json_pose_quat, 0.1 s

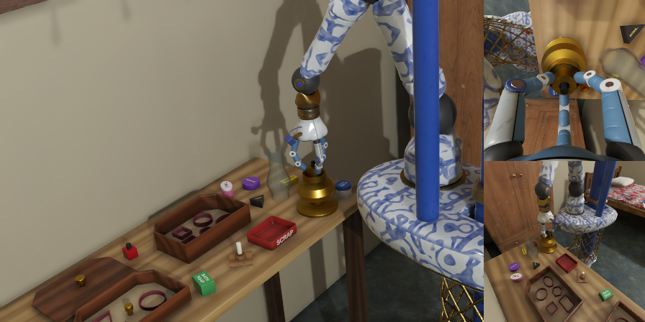R 360 142 134, 0 0 -100, 97 -26 0, 35, tips 0 -26 147, 23 13 147, -22 12 147. Base. Camera -974 1149 978, 78 -46 -43, -55 -82 -13
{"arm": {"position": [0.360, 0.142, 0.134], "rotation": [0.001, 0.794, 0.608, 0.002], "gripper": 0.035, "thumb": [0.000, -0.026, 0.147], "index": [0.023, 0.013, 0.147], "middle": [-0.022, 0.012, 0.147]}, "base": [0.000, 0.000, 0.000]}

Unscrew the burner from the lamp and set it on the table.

{"arm": {"position": [0.360, 0.143, 0.132], "rotation": [0.001, 0.751, 0.661, 0.002], "gripper": 0.019, "thumb": [0.000, -0.018, 0.143], "index": [0.013, 0.007, 0.142], "middle": [-0.010, 0.006, 0.141]}}
